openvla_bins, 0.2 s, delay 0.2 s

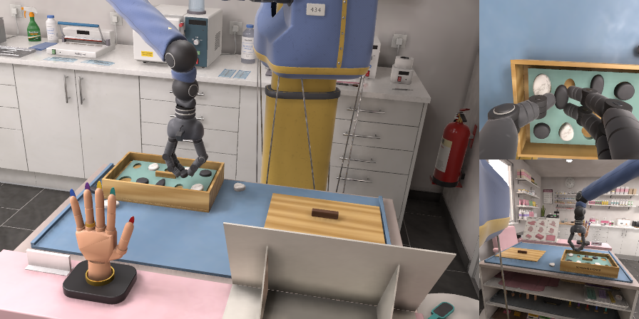R -168 31 1525, -4 91 42, -98 -12 16, 14, tips 0 -17 176, 15 21 178, -15 18 177. Base. Camera 1629, 5 -91 -42

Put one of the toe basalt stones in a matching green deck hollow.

126 128 128 128 128 128 0 128 128 128 128 128 128 128 128 128 128 128 128
